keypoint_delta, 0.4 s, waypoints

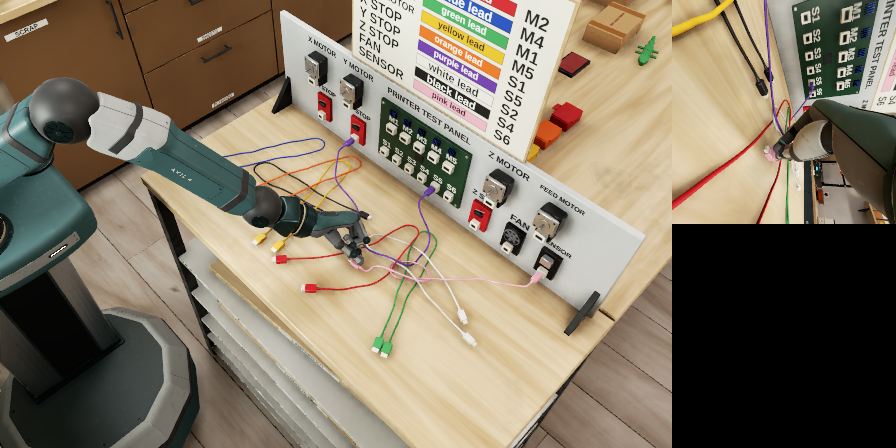R 38 989 696, 46 79 -39, 79 -18 58, 0, tips 8 43 124, 17 47 124, 6 45 66. Base. Camera 1009, -1 78 62, 100 1 0

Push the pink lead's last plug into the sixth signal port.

R504489502483500487482506489t507505499i500499500m500499502 B500500500
